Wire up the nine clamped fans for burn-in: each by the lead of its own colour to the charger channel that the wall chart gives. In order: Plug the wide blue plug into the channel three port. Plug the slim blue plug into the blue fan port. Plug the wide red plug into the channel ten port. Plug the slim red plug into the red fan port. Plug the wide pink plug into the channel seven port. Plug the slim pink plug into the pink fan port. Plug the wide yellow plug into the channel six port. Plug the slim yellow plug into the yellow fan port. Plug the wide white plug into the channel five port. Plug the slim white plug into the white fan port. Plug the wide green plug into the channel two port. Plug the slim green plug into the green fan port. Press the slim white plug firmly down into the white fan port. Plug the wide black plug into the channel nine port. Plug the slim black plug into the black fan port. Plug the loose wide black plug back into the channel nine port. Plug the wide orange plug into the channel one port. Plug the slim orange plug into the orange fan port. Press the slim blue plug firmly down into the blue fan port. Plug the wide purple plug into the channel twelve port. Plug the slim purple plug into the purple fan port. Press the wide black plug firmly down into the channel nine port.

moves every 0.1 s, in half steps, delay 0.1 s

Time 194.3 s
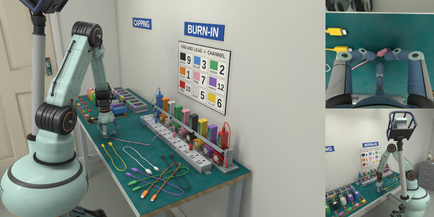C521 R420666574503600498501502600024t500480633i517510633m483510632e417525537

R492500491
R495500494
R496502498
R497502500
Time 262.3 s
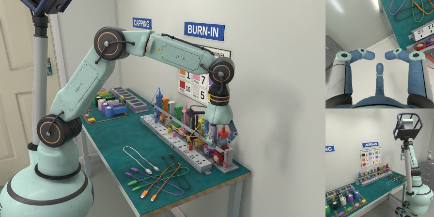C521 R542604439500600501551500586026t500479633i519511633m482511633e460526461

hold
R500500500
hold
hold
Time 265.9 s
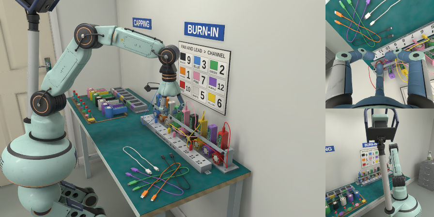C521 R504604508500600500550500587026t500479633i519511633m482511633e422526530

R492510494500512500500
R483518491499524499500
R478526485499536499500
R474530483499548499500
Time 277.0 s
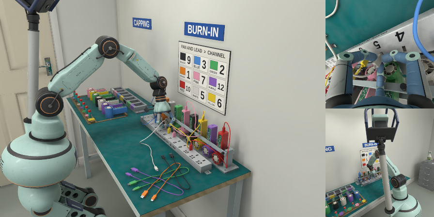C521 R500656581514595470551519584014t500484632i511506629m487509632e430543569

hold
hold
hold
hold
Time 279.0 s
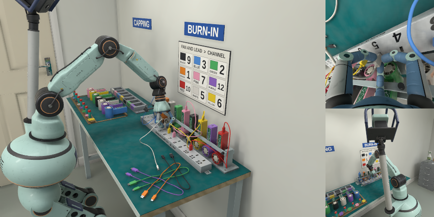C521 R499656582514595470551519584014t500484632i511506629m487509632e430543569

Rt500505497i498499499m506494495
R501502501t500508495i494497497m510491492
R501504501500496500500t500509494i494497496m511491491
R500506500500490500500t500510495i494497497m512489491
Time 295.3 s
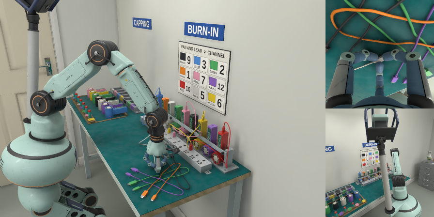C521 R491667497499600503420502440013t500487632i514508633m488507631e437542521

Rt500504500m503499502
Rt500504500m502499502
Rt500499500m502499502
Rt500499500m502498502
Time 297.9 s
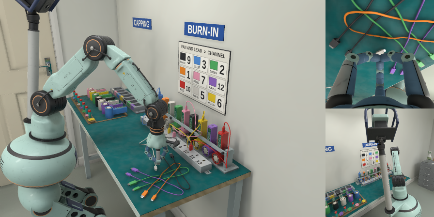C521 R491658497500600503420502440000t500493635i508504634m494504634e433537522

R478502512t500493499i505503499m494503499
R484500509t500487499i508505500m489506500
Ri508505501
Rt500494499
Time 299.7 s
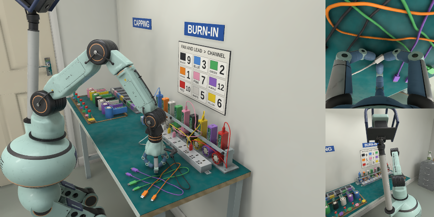C521 R490667498500600503418502443023t500481632i516510631m483510633e436541521

hold
hold
hold
Ri502500503
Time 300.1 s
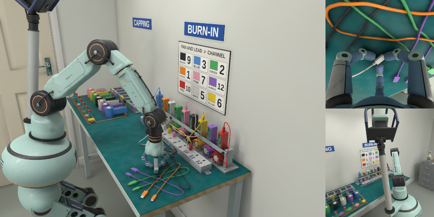C521 R490667498500600503418502443023t500481632i517510631m483510633e436541521

Rt500505500i502501502m505497500
hold
Rt500504500m505497500
Ri501500501m505497499
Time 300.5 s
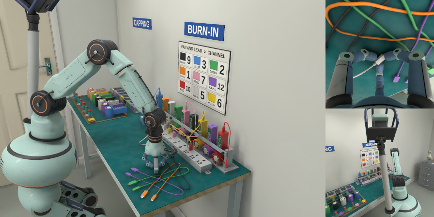C521 R490667498500600503418502443018t500485633i518510632m487507633e436541521

Rt500500499i498499500m502499498
Rt500502498i495497498m504498496
Rt500504497i494496497m506497495
Rm505497496
hold
Ri495497499
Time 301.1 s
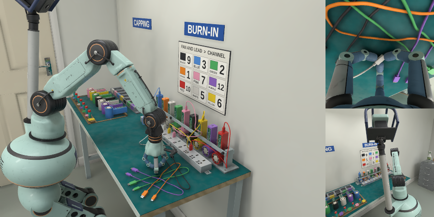C521 R490668498500600503418502443015t500485632i516509630m489507632e436541521

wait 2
Rm504497497
hold
R500498503
R500492503
R499482501
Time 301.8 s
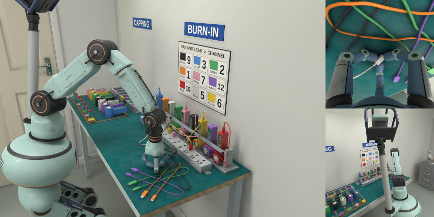C521 R490667498500600503418502443015t500485631i515509631m489507632e436541521

R500470500i498499499m503497499
R501466499t500502499i499499499m502497499
R500466500
R500474500
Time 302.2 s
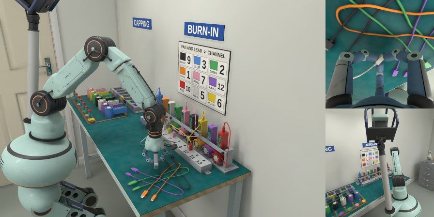C521 R490662498500600503418502443015t500485632i515509631m488507632e434538522

R500488500
hold
hold
hold
R500480500500492500500i498498498m503496497
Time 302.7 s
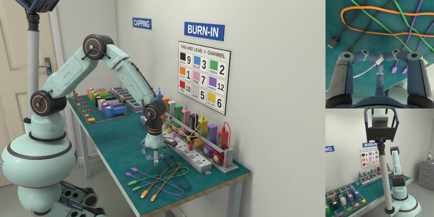C521 R490658498500600503418502443015t500485632i515509631m488507632e432537522

R500454500499484499500
R499426501497470494500t500503498
R495410507497458494500m503496498
R489402524495444494500i497498498
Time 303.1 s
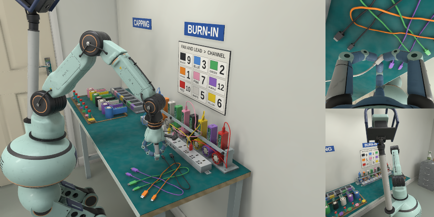C521 R490652498500600503423502436015t500485632i515508631m488506632e427532524

R483406543492436494500t500504498i496498498
R475426561492434494500t500505497i496497497m505495496
R470446574492434494500i495497497
R468466578490436495500
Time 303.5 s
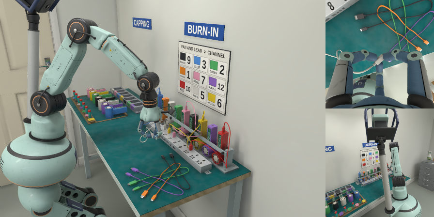C521 R486630507506600498463501407014t500485632i515508631m488506632e413520533

R465476581489434497500
R467480579487434498500i496497497
R468480578489434500500
R470482574489436500500
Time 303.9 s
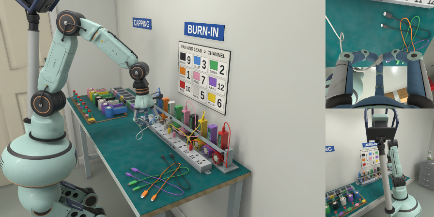C521 R479623524512599494512492401014t500485631i515508631m488506632e400514541

R469484572487436498500
R469482572486436499500
R469482572484434501500
R470482571484436501500
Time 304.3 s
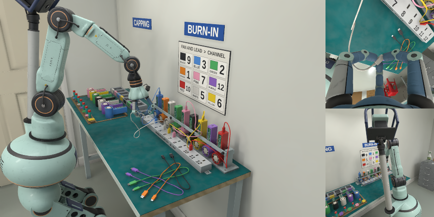C521 R472619540517598490557482420014t500485631i515508631m488506632e389510544

R471482572483436502500
R474482573481436503500
R480484576481436503500
R494486579481436503500
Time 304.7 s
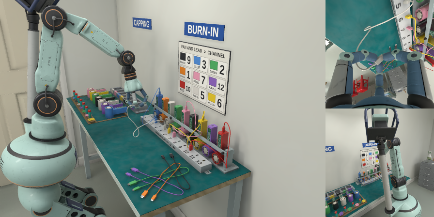C521 R466615556522596485588474460014t500485631i515508631m488506632e382509545

R509488581480436505500
R531490578479438506500
R547494571479438506500
R562498565477438505500
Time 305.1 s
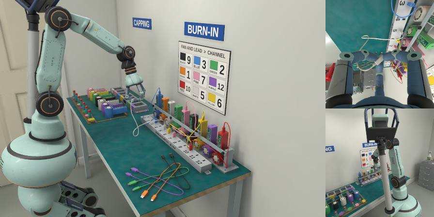C521 R468612573527595482596475510014t500485631i515508631m488506632e386510548

R575500561477438505500
R586502565476438506500
R592502568474438507500m504495497
R595506571476444506500
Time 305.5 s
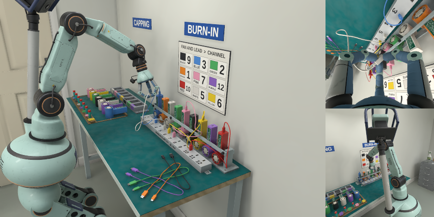C521 R484612587531592478581486556014t500485631i515508631m488506632e400516557

R596514569477450505500
R583530557486468502500
R562542544
R538542527500496497500
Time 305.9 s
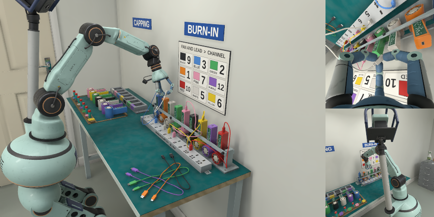C521 R502614600534591475559500581014t500485631i515508631m488506632e415529570

R521538514
R510522505501500499500t500504498i497497497m503496498
R503508500i498498498m502497499
Rt500503498
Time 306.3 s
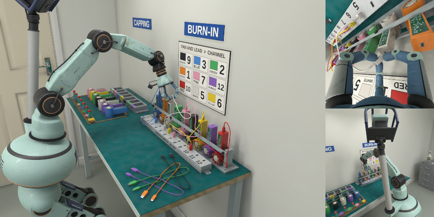C521 R510623605536590475556501583014t500485631i515508631m488506632e421536574

hold
Rm503496498
R500502500
R507506499501498504500
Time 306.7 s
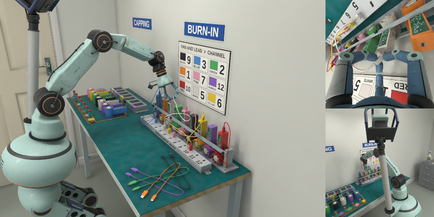C521 R510623605536590476556500583015t500485632i515508631m488506633e421536574

R513512499504496510500
R513514499
R507510499t500503499i499498499m502497498
R501506499498500504500i498500499m503497497
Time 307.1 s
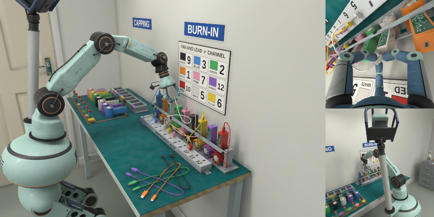C521 R512625605532592478555501584014t500485632i515507630m487505633e424538574

R497504497495500510500i499501500
R499502501495498515500i499500500m504497497
R500500506498498521500t500504498i498498500m505497497
R498498510500500524500i498497499m506497497
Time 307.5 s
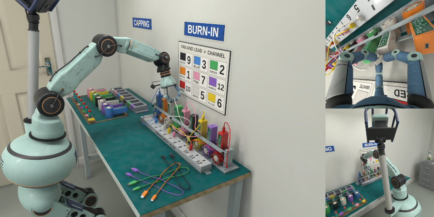C521 R511626605524594476553508584015t500485632i514508630m487505632e426541574

R498496513503500521500i497498498
R497498511505498517500t500505497i497498498m507496496
R495498510508498514500t500505497
R494498511509500510500
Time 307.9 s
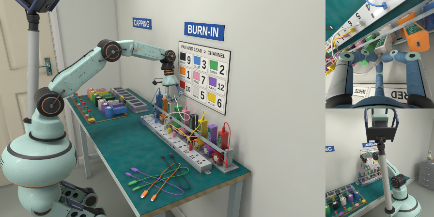C521 R511625607510597479551513585011t500486632i511506629m488506632e431548576

R495498510510500507500t500504498i500501501m505496497
Rm506495496
R499502501503500500500m505495496
R499502501t500504498i501500500
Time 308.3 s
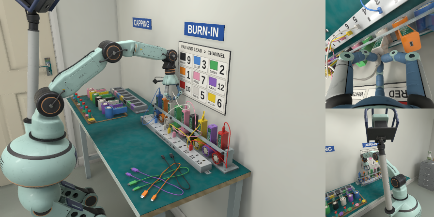C521 R510624609506598484550511586011t500486632i511506629m488507633e432549575

hold
Rt500505498i499499500m506494496
Ri499499499
hold
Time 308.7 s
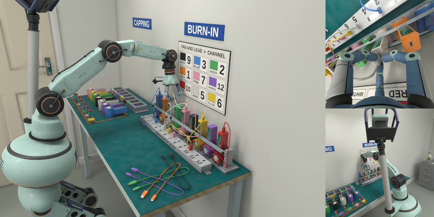C521 R510624609506599484551510586011t500486632i511506629m488507633e432549575

Rt500507496i496498498m509492493
R501504501t500509495i495497497m511491491
R501504501500498500500t500510494i494497496m512490490
R501504501500492500500i496498498
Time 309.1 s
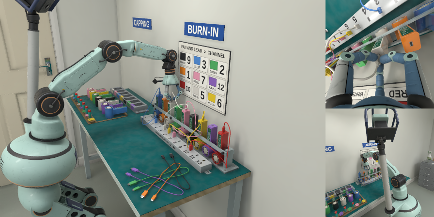C521 R510624609506599484550510586008t500486632i507504627m489508633e432549575

R500506503i498499499
R499506501500500500500
R497508500501508501500
R497508500501514501500
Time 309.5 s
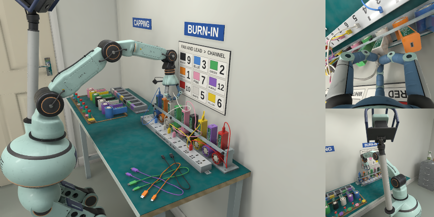C521 R510625609507599484549510587007t500486632i506503626m488508633e432548575

R499510501499512501500
R500510503499500501500
R498510504500492500500
hold
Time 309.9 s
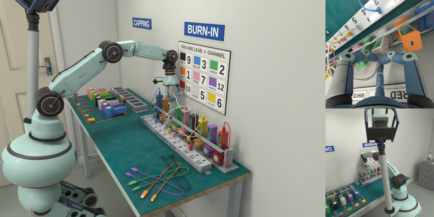C521 R510625608506599484552511585007t500486632i506503626m488507633e432550575

hold
hold
hold
hold
R500508503500496503500t500511493i496498497m514487488
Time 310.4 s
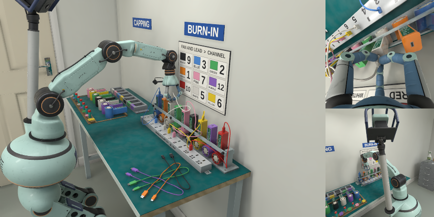C521 R510625608507599484551510585007t500487632i506503627m488507633e432549575

R500510503500492503500t500514491i492496494m518485483
R500512503500494500500i492495493m519485482
R497512503500500500500t500515490i492496494
R497512503500508500500i493496495
